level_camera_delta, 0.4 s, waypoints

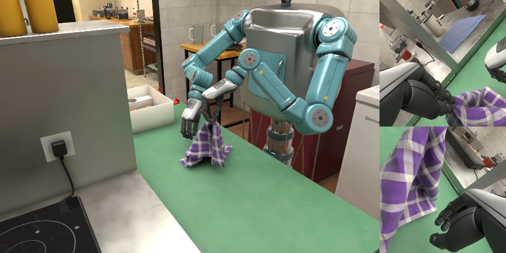R -8 529 1020, 0 100 0, -56 0 -83, 15, tips 15 31 125, 21 62 125, 5 62 126. L 60 405 897, -8 100 -3, 94 9 33, 0, tips 14 -39 125, 25 -47 125, 5 -51 125. Base. Camera 601, -1 44 90, 100 3 0

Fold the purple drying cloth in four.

R494510458499501501492t500503500i500497500m500498500 L507513484500511500500t503477491i495512495m500507496 B500500500
